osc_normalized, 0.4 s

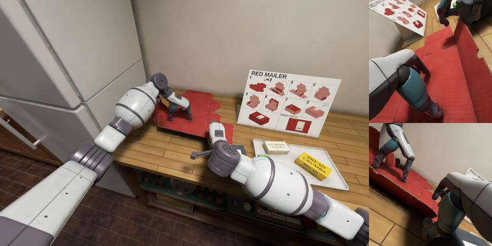R 643 -154 49, 47 -9 -88, 86 -17 47, 35, tips 23 20 140, 23 96 141, 9 54 93. L 817 -2 24, 0 0 -100, -3 100 0, 70, tips 21 5 153, 21 -117 156, 9 -54 93. Base. Head -2 44. Camera 194 -2 594, 71 -2 -70, -3 -100 0

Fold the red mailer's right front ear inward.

[0.000, 0.000, 0.000, 0.000, 0.000, 0.000, 0.40, 0.000, 0.000, 0.000, 0.000, 0.000, 0.000, 0.000, 0.000, 0.000, -0.018, -0.004, 0.013, 0.000, 0.000, 0.000, -0.18, 0.000, 0.000, 0.000, 0.000, 0.000, 0.000, 0.000, 0.000, 0.000, 0.000, 0.000, 0.000, 0.000, 0.000]
